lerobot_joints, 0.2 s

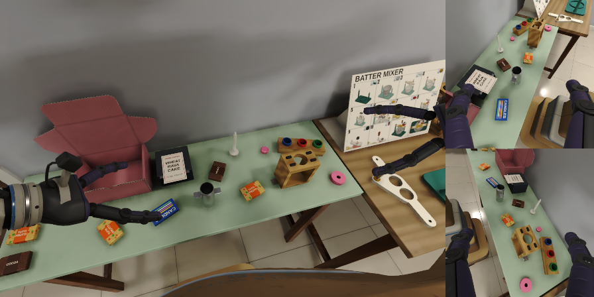R joints 57 117 -73 122 -28 40 135, 278 -409 351, 44 64 -62, 89 -41 21, 126, tips 0 -74 146, 0 74 147. L joints 49 52 -46 144 -64 -17 -170, 310 97 317, 29 -72 -63, -91 -42 5, 126, tips 0 75 146, 0 -74 147. Torso joints 650. Base. Camera 85 -21 691, 59 -16 -79, -26 -97 0
{"right_j1.pos": 57.2, "right_j2.pos": 117.5, "right_j3.pos": -72.9, "right_j4.pos": 121.9, "right_j5.pos": -28.5, "right_j6.pos": 39.5, "right_j7.pos": 134.9, "right_grip.pos": 100, "right_thumb_x.pos": 0.0, "right_thumb_y.pos": -74.4, "right_thumb_z.pos": 146.1, "right_index_x.pos": 0.0, "right_index_y.pos": 73.6, "right_index_z.pos": 146.7, "left_j1.pos": 49.3, "left_j2.pos": 51.5, "left_j3.pos": -45.6, "left_j4.pos": 143.9, "left_j5.pos": -64.5, "left_j6.pos": -16.7, "left_j7.pos": -170.4, "left_grip.pos": 100, "left_thumb_x.pos": 0.0, "left_thumb_y.pos": 74.6, "left_thumb_z.pos": 146.0, "left_index_x.pos": 0.0, "left_index_y.pos": -74.1, "left_index_z.pos": 146.5, "t1.pos": 649.5, "forward.pos": 0.0, "left.pos": 0.0, "turn_left.pos": 0.0}

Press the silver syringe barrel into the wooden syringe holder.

{"right_j1.pos": 62.1, "right_j2.pos": 115.3, "right_j3.pos": -73.9, "right_j4.pos": 123.5, "right_j5.pos": -32.8, "right_j6.pos": 35.9, "right_j7.pos": 132.2, "right_grip.pos": 88, "right_thumb_x.pos": 0.0, "right_thumb_y.pos": -62.4, "right_thumb_z.pos": 146.1, "right_index_x.pos": 0.0, "right_index_y.pos": 61.7, "right_index_z.pos": 146.7, "left_j1.pos": 49.5, "left_j2.pos": 51.5, "left_j3.pos": -45.6, "left_j4.pos": 143.9, "left_j5.pos": -64.5, "left_j6.pos": -16.6, "left_j7.pos": -170.3, "left_grip.pos": 100, "left_thumb_x.pos": 0.0, "left_thumb_y.pos": 74.6, "left_thumb_z.pos": 146.0, "left_index_x.pos": 0.0, "left_index_y.pos": -74.1, "left_index_z.pos": 146.5, "t1.pos": 649.0, "forward.pos": 0.0, "left.pos": 0.0, "turn_left.pos": 0.0}
